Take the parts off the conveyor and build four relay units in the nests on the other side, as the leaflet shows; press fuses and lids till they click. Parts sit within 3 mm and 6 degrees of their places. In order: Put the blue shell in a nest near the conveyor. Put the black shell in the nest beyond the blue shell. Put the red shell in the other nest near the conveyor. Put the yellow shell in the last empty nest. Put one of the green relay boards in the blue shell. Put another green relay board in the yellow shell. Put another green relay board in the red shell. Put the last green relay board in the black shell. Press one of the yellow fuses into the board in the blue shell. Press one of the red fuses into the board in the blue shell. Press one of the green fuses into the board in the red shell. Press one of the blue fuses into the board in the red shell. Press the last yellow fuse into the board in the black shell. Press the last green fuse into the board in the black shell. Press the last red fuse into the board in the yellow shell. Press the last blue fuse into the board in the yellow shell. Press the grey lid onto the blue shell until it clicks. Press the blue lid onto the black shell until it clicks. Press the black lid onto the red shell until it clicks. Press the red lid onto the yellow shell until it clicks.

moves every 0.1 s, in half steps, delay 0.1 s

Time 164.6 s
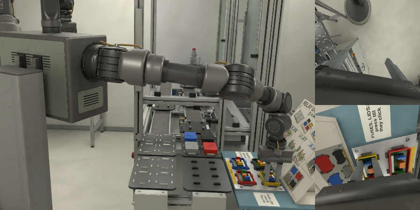C515 R606647528500600500400500504026e560550500 L390545648500600500416500554110e327467634

R493450505
R484436516500500500506
R461448538
R438472565500500500512e503484497
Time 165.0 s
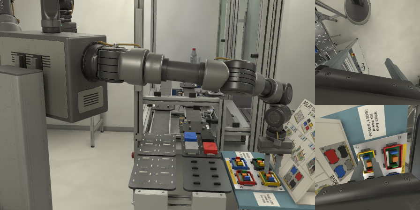C515 R605638529500600500400500505026e559546496 L390545648500600500416500554110e327467634

R425488578e502490510
R422496581499500502505e502496523
R424502580e503500534
R422502581502500501506
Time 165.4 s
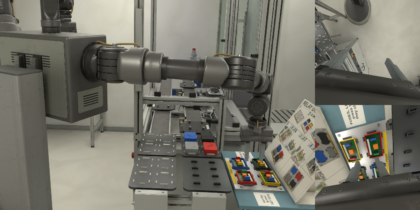C515 R590634544501600500400501505043e560543497 L390545648500600500416500554110e327467634

R422500581
R422500578502500501505
R421500580e503494562
R422500581499500502506e500488572
